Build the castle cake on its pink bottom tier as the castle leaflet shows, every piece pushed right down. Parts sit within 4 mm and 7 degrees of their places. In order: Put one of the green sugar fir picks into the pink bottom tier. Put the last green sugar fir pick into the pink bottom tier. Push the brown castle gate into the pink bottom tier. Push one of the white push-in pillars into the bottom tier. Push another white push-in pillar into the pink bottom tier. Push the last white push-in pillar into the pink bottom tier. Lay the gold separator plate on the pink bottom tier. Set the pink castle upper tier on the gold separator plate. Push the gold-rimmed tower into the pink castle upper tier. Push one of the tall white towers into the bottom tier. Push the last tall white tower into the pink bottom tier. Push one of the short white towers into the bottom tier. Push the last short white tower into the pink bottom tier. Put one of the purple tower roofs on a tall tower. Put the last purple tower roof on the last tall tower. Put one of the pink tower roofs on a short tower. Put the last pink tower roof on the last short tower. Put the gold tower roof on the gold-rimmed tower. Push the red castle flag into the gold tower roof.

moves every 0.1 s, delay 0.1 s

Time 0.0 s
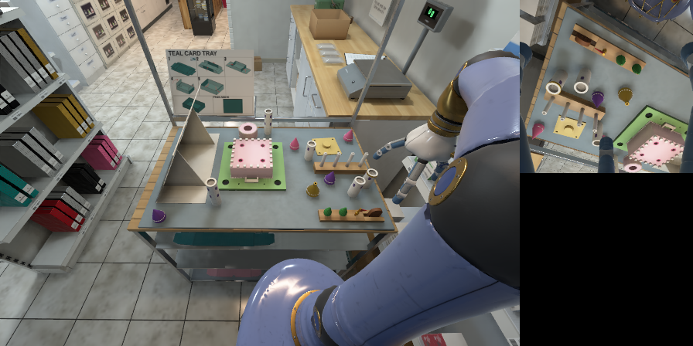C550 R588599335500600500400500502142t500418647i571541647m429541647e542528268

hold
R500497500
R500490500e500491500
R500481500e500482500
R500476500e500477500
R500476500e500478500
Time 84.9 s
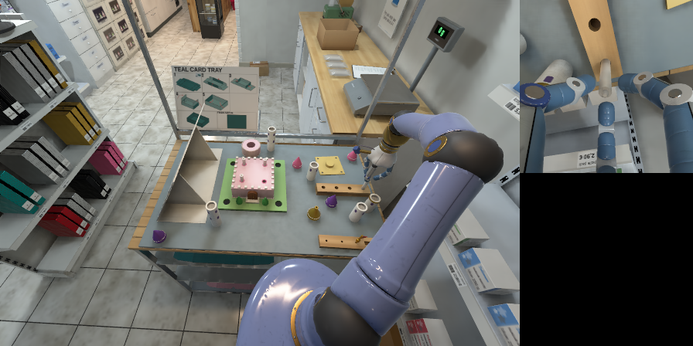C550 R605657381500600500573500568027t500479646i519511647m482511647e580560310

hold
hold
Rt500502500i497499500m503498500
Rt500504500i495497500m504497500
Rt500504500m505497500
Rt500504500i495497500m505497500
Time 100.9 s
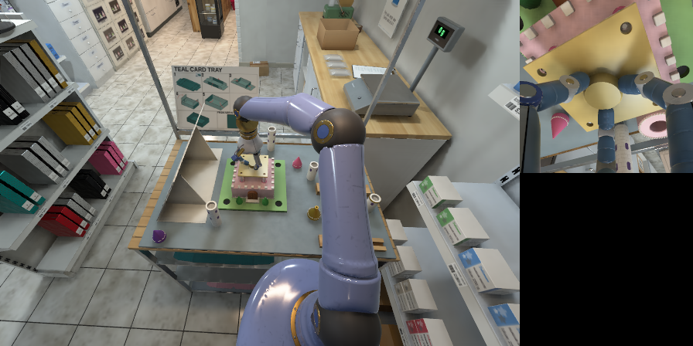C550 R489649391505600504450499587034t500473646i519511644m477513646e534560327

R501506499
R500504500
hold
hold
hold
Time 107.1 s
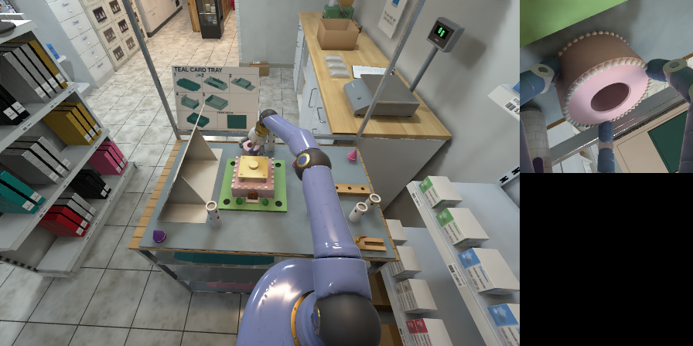C550 R487672442469588536442453566080t500447647i539523646m461524646e533602344

Rt500514498i482489497m517489497
Rt500515498i482489496m518488496
R500502500i483489497m517489497
R500495500t500512499i486490497m515490497
R500485500t500510499i488492498m513491498
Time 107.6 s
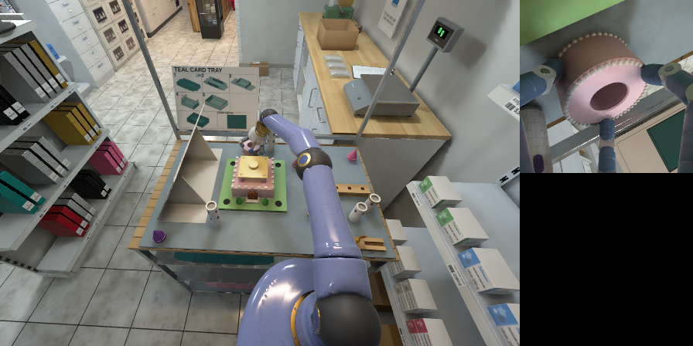C550 R487671441469588535442453567078t500449647i537522646m461524647e533601344

R500470499t500507499i491494498m511492498
R500458496t500505500i502501501m501499500
R501452490t500496501i513507503m488507502e511467493
R501460488t500495501i513508502e513471492
R501479492i510506501
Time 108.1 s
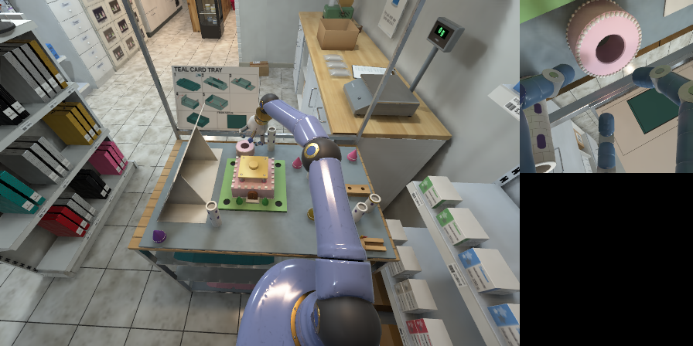C550 R487652438470588536442453566071t500455647i537521646m463521646e537587341

R500495498499499500500m496502500
hold
hold
hold
B500501500
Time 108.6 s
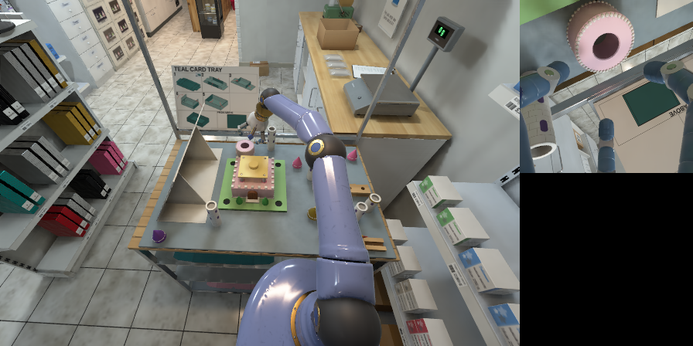C550 R487650438469589535441454566079t500452647i541524646m459523647e537587341

B500508500
B500520499
B499531498
B499539498
B499543498
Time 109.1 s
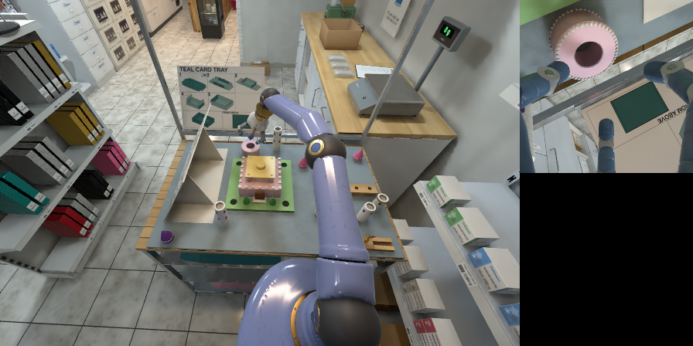C550 R487650438469589535441454566079t500452647i541524646m459523647e539587341

B499544498
B499540499
B499532499
B499521499
hold
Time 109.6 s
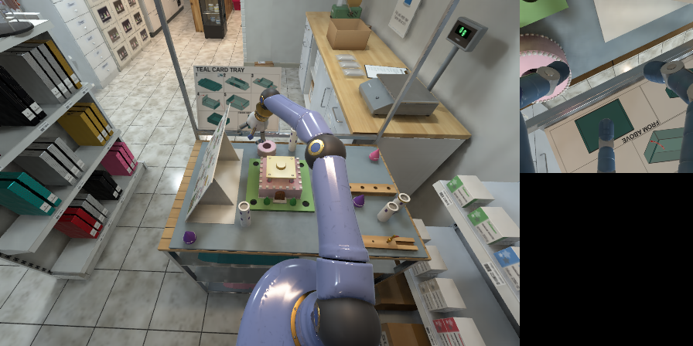C550 R487650438470589535441454566079t500452647i541524646m459523647e539587341

hold
hold
hold
hold
R501500500t500494500i505503500m494503500
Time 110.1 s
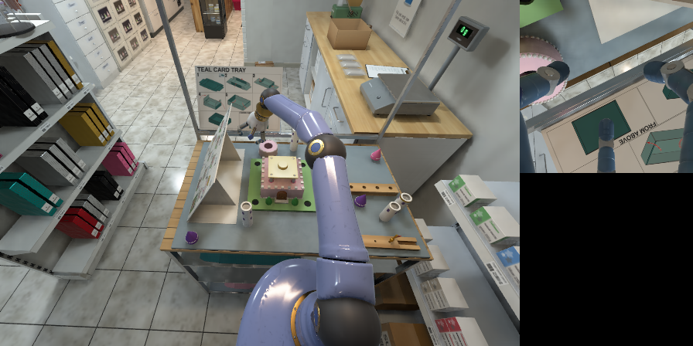C550 R487650438469589535441454566079t500452647i541524646m459523647e537587341

R502500500t500488500i510506500m490506500
Rt500485500i513508500m486508500
R501500500i510506500
hold
hold
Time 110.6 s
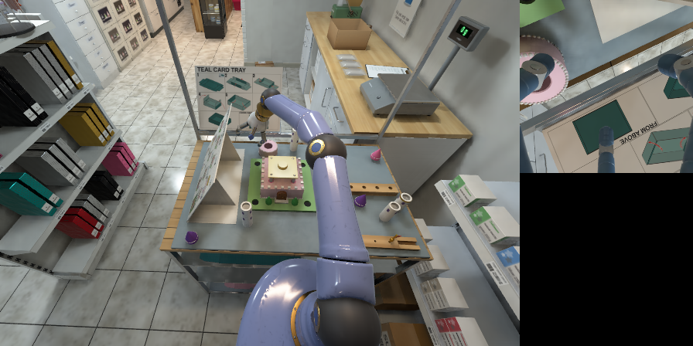C550 R487650438469589535441454566109t500437647i554531647m446531647e537587341

hold
R501500499
R506502499498500499500
R515505499496501498500e496500499
R523505500495502497500e493498498
R529500500496502497500e494495499
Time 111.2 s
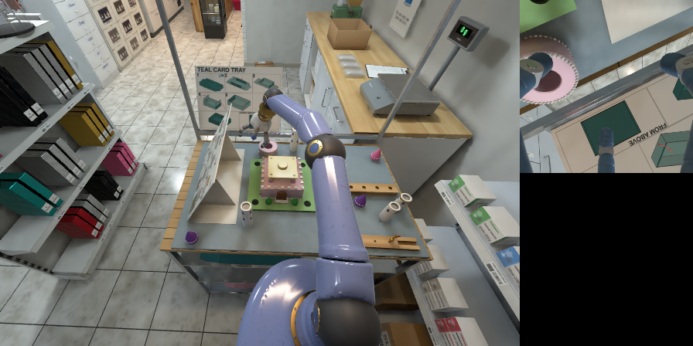C550 R493652437472591531441458569111t500437647i555532647m445532647e536587341

R531493502497501498500e493496499
R528485503498500499500e492497499
R522478505500499499500e492497499
R515476505501498500500e494498498
R509479504502498500500e495498499
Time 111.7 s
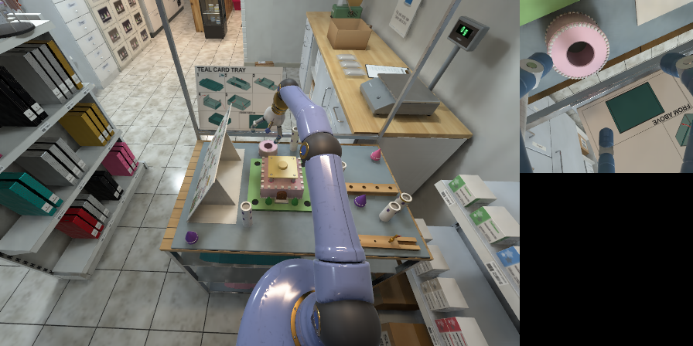C550 R506644439473592529440461570111t500437647i555532647m445532647e533585340

R505486503502499500500e497498499
R502493501
hold
hold
hold
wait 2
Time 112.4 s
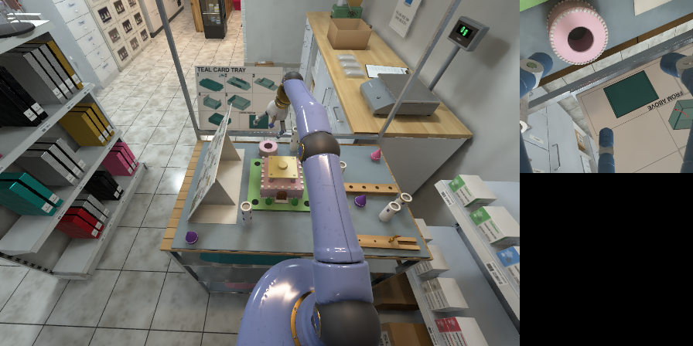C550 R507640440473591530439459568111t500437647i555532647m445532647e532584340

R499500499
hold
R500500500
hold
hold
R500508500
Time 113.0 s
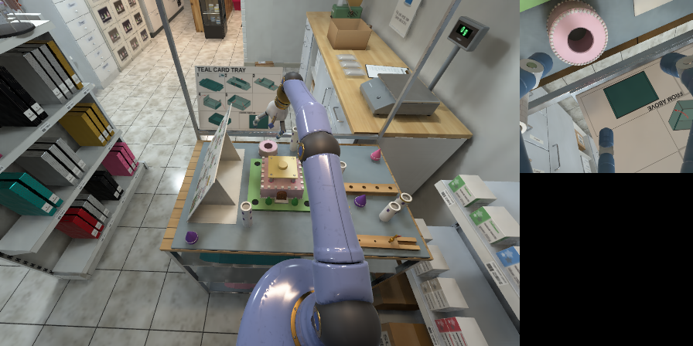C550 R507641440473591530439459568111t500437647i555532647m445532647e532584340

R500518501
R500530501500499500500
R500536501
R500532501
R500522500
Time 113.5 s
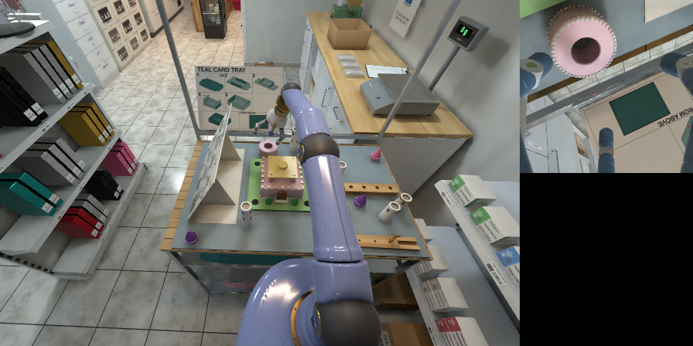C550 R507654440473591530439460568111t500437647i555532647m445532647e533588341

R500512499
hold
hold
hold
R501508499
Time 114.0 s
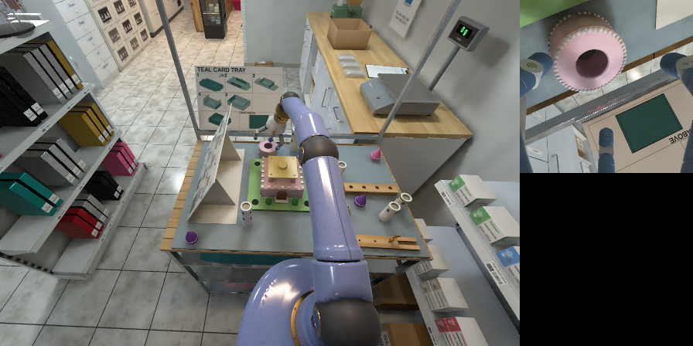C550 R507658440473591530439459568111t500437647i555532647m445532647e533588341

R501518499
R501526499
R500528500
R500526499
R500520500
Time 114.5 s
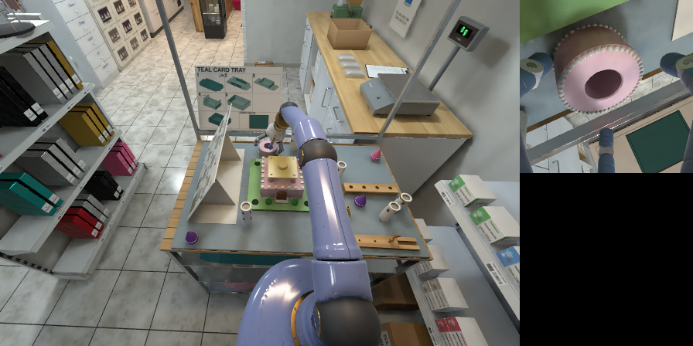C550 R507671440473591530439459568111t500437647i555532647m445532647e533593343

R500511500
hold
hold
Rt500504500i498498500m503499500
Rt500510500i493496500m507496500
Rt500513500i490494500m511494500
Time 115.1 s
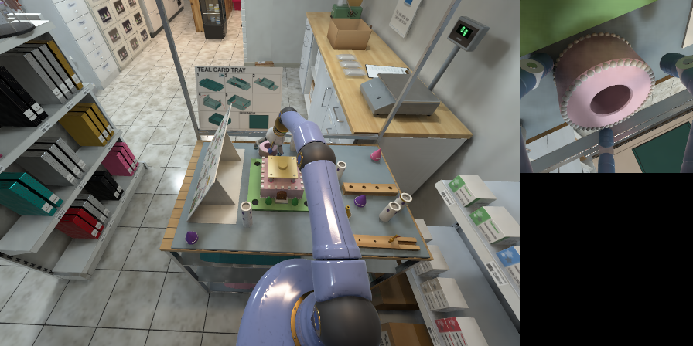C550 R507673440473591530439459568105t500440647i553530647m447531647e533595343

Rt500509500i489494500m511494500
Rt500505500i496497500m504497500
Rt500495500i496498500m504497500
Rt500503500i487493499m513492499
Rt500511499i478488497m522487497
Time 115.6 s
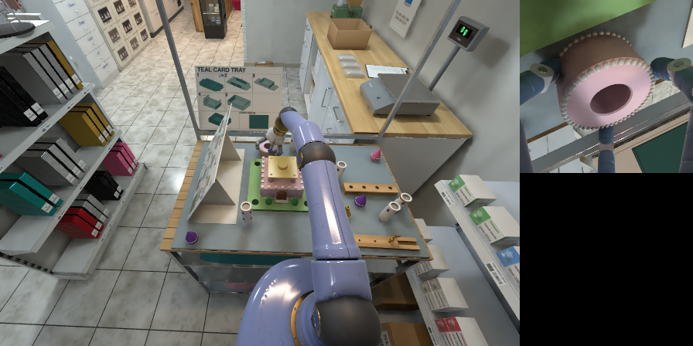C550 R507673440473591530439459568093t500445647i547527647m453527647e533595343

Rt500516498i477487496m523488496
Rt500516499i479488497
hold
Rm521488497
hold
R500499500i480487497
R500492500
R500483500
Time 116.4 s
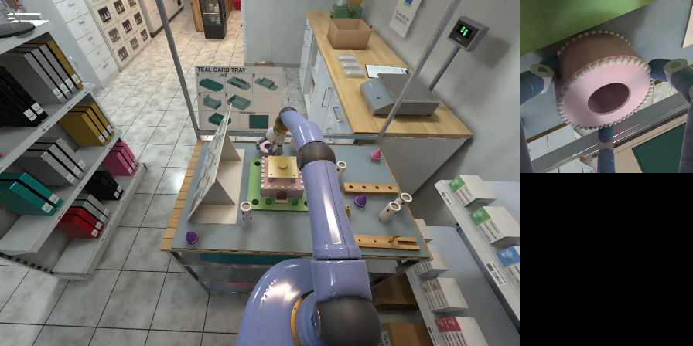C550 R507673440473592530439460568088t500446647i544525647m455525646e533595343

R501469499
R502458496m519488497
R503451491
R504452484499499500500
R506455475
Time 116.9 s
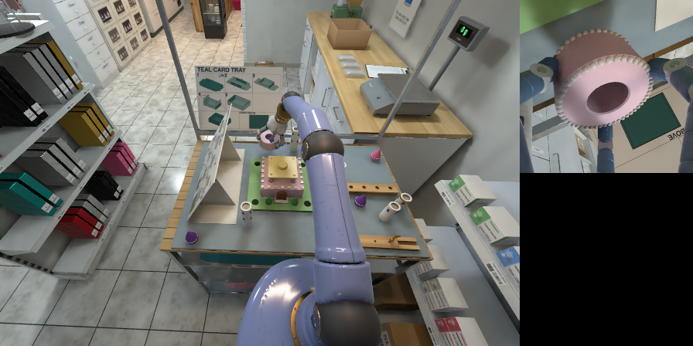C550 R508654437473591531439459568088t500445647i545524647m455524647e534583340

R508461467499499500500
R510469460i481487497m519488497
R511475455499499499500
R512482451499498499500
R512486450
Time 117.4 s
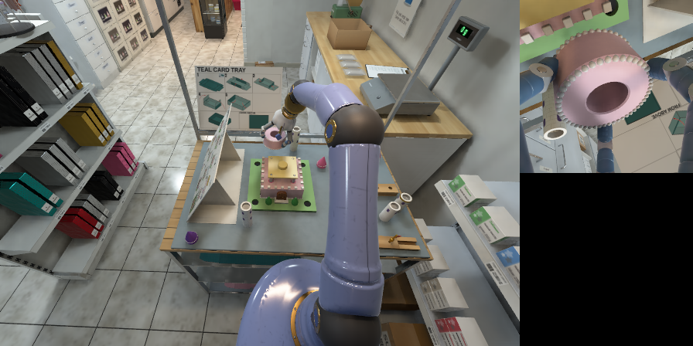C550 R513637418473592530437460567088t500445647i545523647m455524647e539557324

R513488450498499500500
R512489452
R510497459i481487496m518487496
R508505469
R505511482498499500500
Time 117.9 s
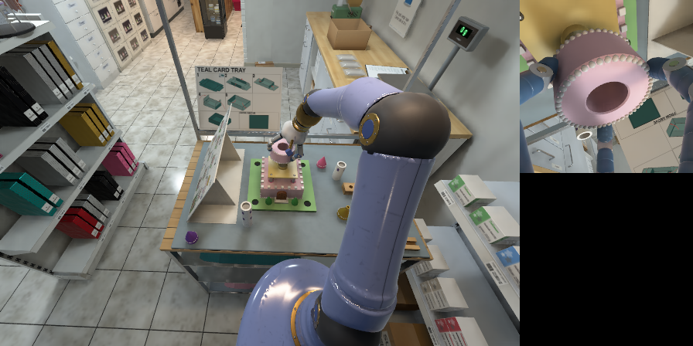C550 R519633394473592529437460566088t500445647i545523647m455523646e543540304

R502511492
R500508498
hold
hold
hold
R500503500500500499500t500518498i482487496m518487497
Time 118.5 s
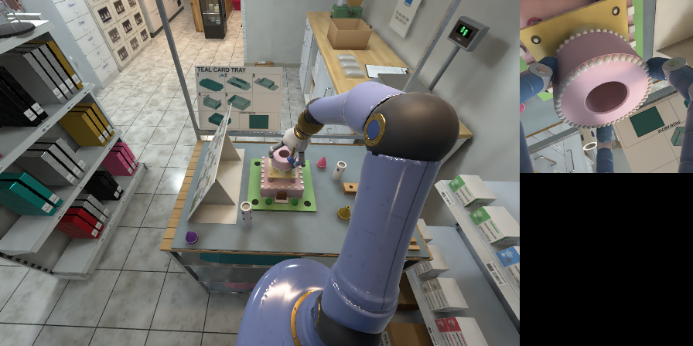C550 R520637391473592528436461566088t500444647i545523646m455523646e544539303

R500506500500500498500
R500506501
R500505500
R500505500
R500505500i483486497
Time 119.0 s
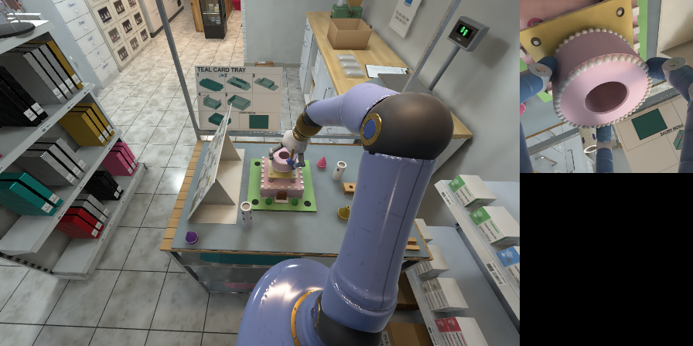C550 R520639391474593528435462566088t500444647i544522646m455522646e543540304

R500506500
R500507499
R500507499
R500506500
R500503500
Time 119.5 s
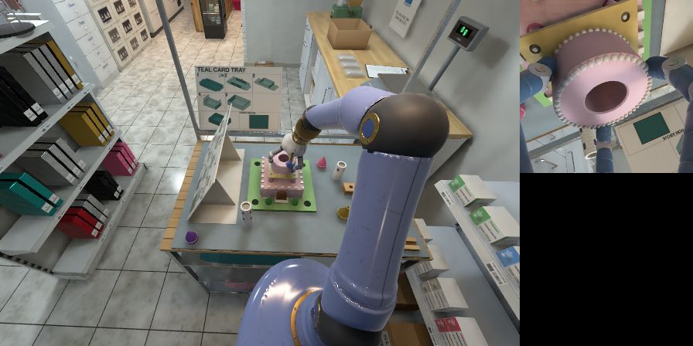C550 R519643391474593528435462566088t500444647i545522646m455522646e544541306

hold
Rm517486497
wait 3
Rt500514499i487489498m513490498
R500501500t500505500i496496500m504496500
Rt500499500i501500500m499500500
Rt500499500i501501500m499501500
Rt500498500i501501500m499501500
Rt500498500i502501500m498501500
Rt500495500i506504500m494504500
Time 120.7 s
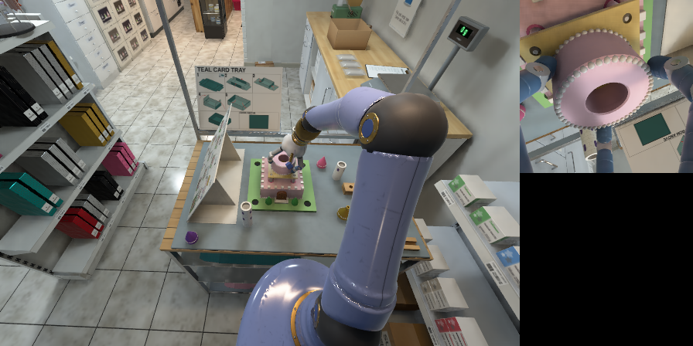C550 R520643391474593528435462566093t500441646i547523646m453524646e544541306

Rt500495500i506506500m494505500
Rt500498500m496505500
Rt500502500
Ri500502500
Rm500501500
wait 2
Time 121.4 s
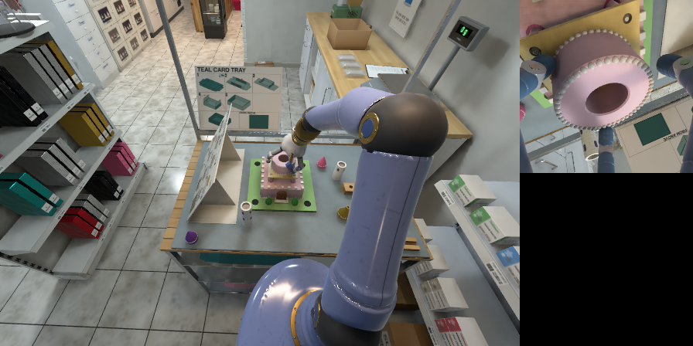C550 R519644391474593528435462566104t500440646i552530646m448530647e544541306

R500490500
R501479500t500503500i497498500m503499500
R504467499t500508500i493496500m507496500
R510463497t500512500i489494500m511494500
R527477493498501499500i489494500m510494500
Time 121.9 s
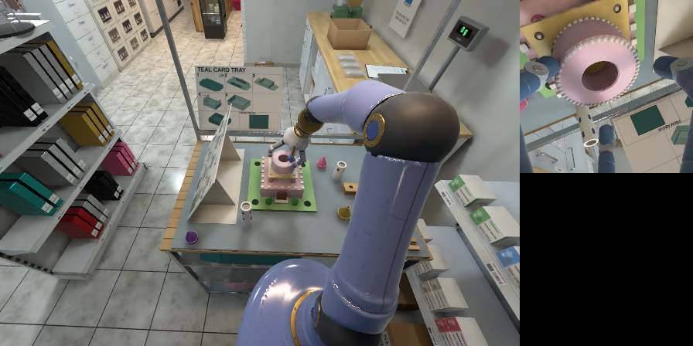C550 R521631391474593528435462566091t500447646i546527646m454527647e543538300

R545495488496503498500t500506500i490494500m510494500
R553506487495503498500t500504500i490494500m510494500
R555510486495503498500t500506500i490494500m510494500
R554511486495504497500t500511500i496497500m504498500
R554511485495504497500t500511500i496497500m504497500
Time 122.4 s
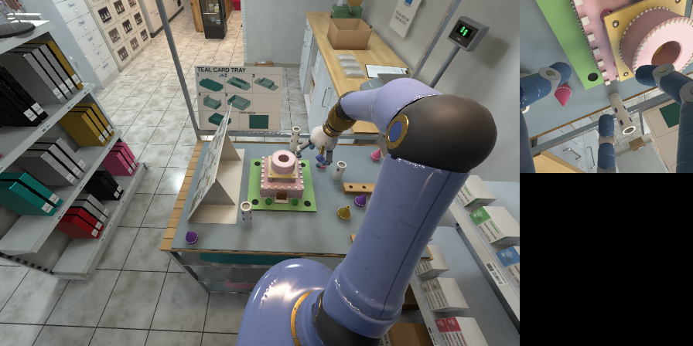C550 R548633384479595522438470572063t500457647i532519647m467519647e550537298

R553510486495504497500t500502500i496497499m505497499
R554511486495505497500t500506498i487493496m514492496
R554511486495505496500t500501500i498500500m501499500
R553510485494505496500t500509498i493497498m506497498
R554510486494505496500t500501501i505503502m494504502
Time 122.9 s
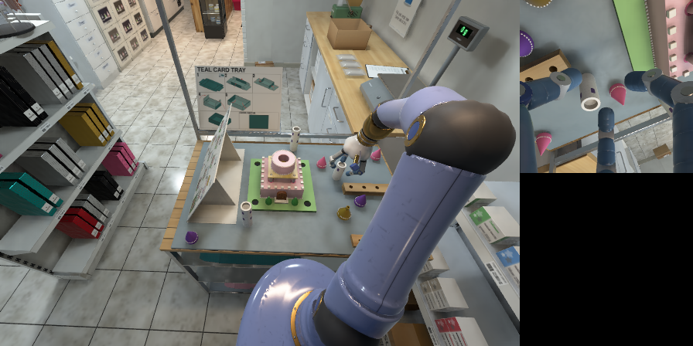C550 R577639376486598515443480580046t500466646i526515645m474515645e558540300

R554510486495505496500t500500501
R554511486495504496500m495503502e515511510
R554511486495504496500
R553511486495505496500
R553510486496505496500
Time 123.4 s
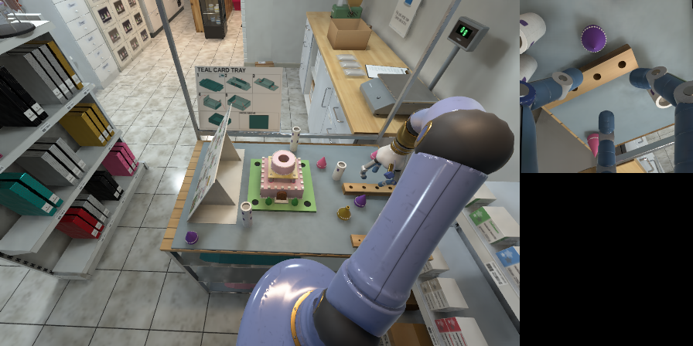C550 R603644369492599507448490585052t500466647i529517646m470517647e566546304

R553510485496504496500
R553511486497503496500
R549514487497503496500
R542517489497503497500
R527519493
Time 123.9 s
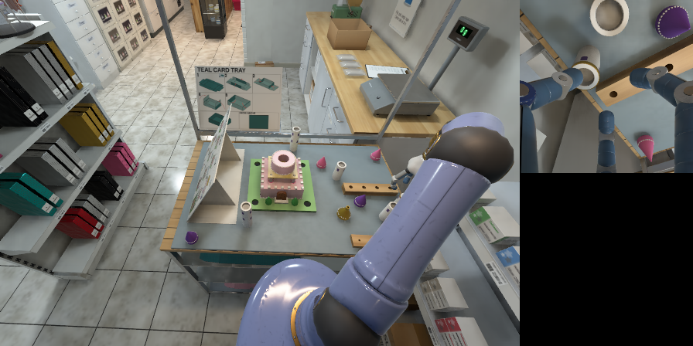C550 R632652362498600500454499589052t500466647i529517646m470517647e580558308

R513518497500501498500
R503511499
hold
hold
hold
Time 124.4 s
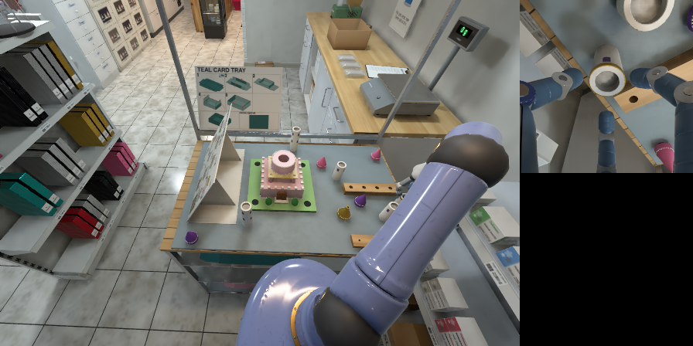C550 R636657361500600500455500589052t500466647i529517646m470517647e582561309

R499506500
R498512500
R498518500
R499521500
R500520499
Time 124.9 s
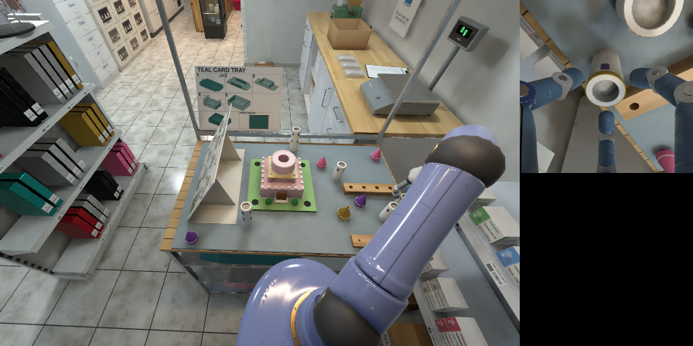C550 R635662361500600500455500589052t500466647i529517646m470517647e583562310

R500514500
R500507500
hold
hold
Rt500503500i498499500m503498500
Rt500509500i493496500m508495500
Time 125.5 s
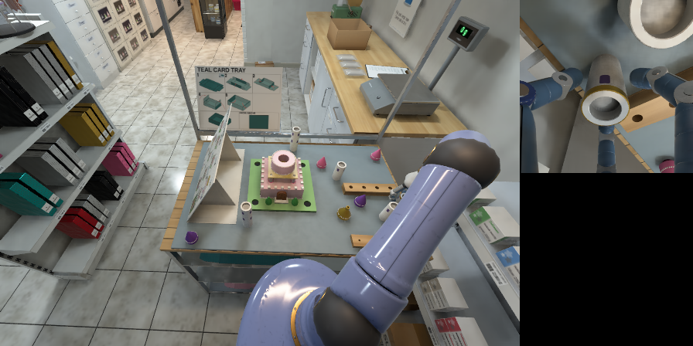C550 R635668361500600500455500589052t500466647i529517646m471517647e584565312

Rt500509500i493495500
Rt500504499i495497499m506497498
Rt500509497i489493496m512493495
Rt500513494i483491492m517490492
Rt500513495
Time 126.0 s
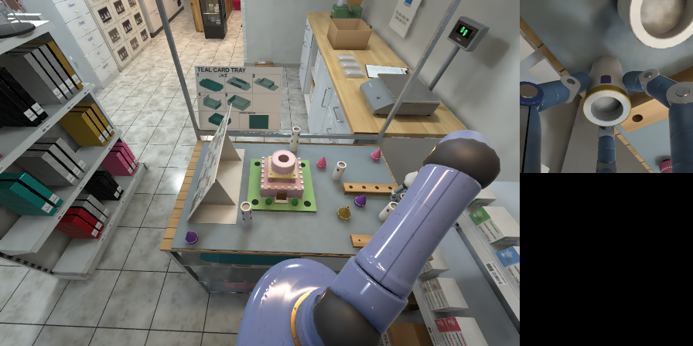C550 R635668361500600500455500589035t500475646i523513646m478513646e584565312

hold
hold
R499490500
R499479500
R495466501
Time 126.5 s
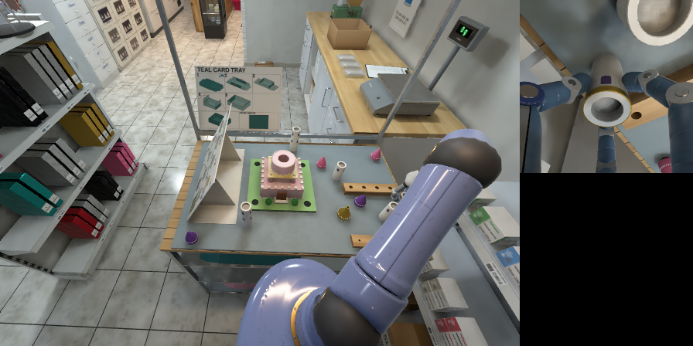C550 R635665361500600500455500589034t500475646i522513646m478512646e583564311

R489457503
R478455506
R467460509
R457470512499499501500
R450478513
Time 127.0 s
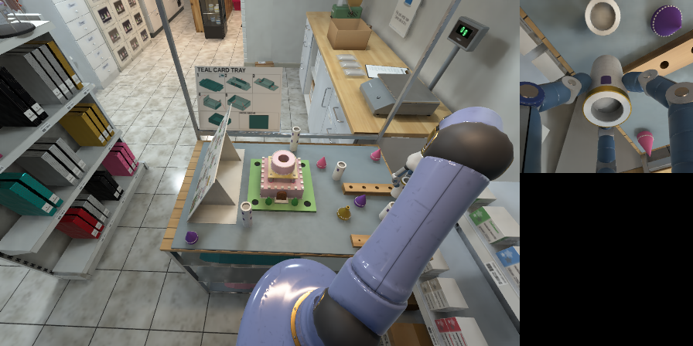C550 R624644364500600500455500589034t500475646i522513646m478512646e575553307

R448484514
R448486514
R448486514
R448486514500499501500
R447486514
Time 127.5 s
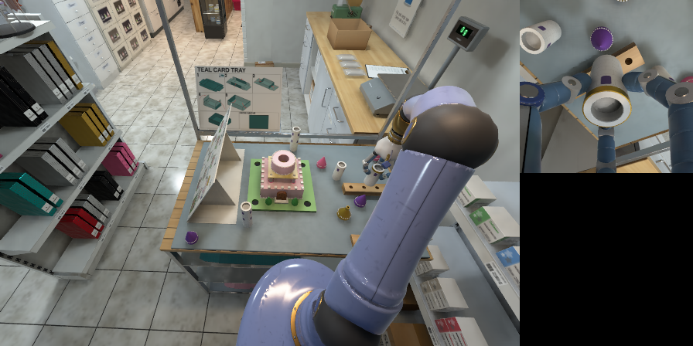C550 R596636371500600500454500589034t500475646i522513646m478512646e561544305

R448486514
R448486514
R447486515499499500500
R447486515
R448487515500499501500
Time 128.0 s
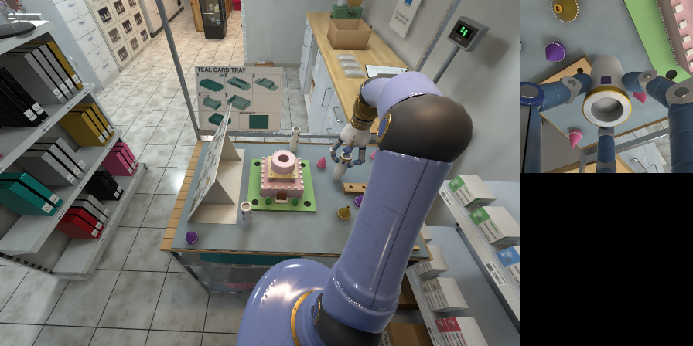C550 R565628379500600499453501588034t500475646i522513646m478512646e547540304

R448487514
R448486514
R447486514
R448486514
R449487514500499501500
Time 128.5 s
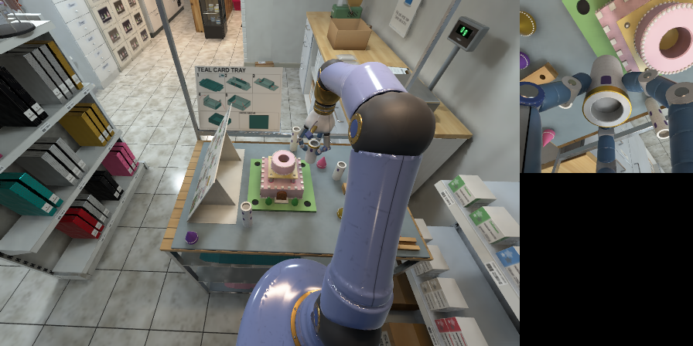C550 R540621386500600499452501588034t500475646i522513646m478512646e540541306

R452489513
R462498510
R473507507
R486511504
R495510502
